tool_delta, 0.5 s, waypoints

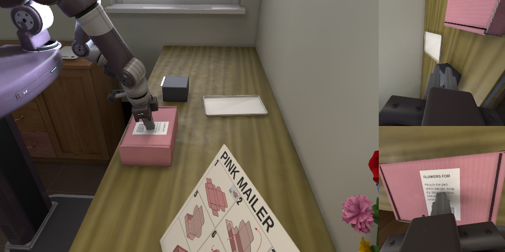R -135 510 743, 12 96 25, 4 25 -97, 0. L -204 436 978, 85 52 -2, -52 85 5, 12. Base. Camera 1383, 0 57 82, 100 1 0

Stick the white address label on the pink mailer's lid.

R474494488500500500500 L501499501500500500500 B500500500
